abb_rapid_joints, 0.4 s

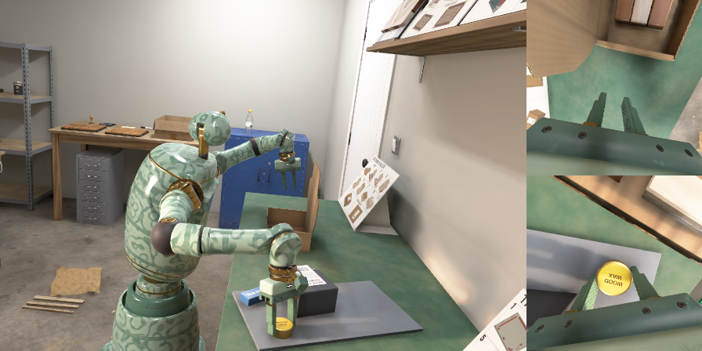R joints 139 88 -116 87 117 -110 81, 469 -620 28, 9 -16 -98, -73 -68 4, 56. L joints 126 53 -81 116 144 -125 18, 498 227 151, 21 -1 -98, -98 2 -21, 28. Torso joints 167. Base. Camera 397 -1532 632, -1 97 -24, 99 4 10
T_ROB_R: MoveAbsJ [139.0,88.1,-115.6,87.2,117.4,-110.1,80.9], vmax, fine, tool0;
T_ROB_R: g_MoveTo 56.4;
T_ROB_L: MoveAbsJ [125.9,52.7,-80.7,116.4,144.5,-125.3,17.9], vmax, fine, tool0;
T_ROB_L: g_MoveTo 28.1;
Set_torso [167.4];
Set_base [0.0,0.0,0.0];

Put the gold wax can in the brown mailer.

T_ROB_R: MoveAbsJ [142.8,85.8,-110.1,87.2,126.1,-124.3,88.5], vmax, fine, tool0;
T_ROB_R: g_MoveTo 50.5;
Set_base [0.0,0.2,0.0];
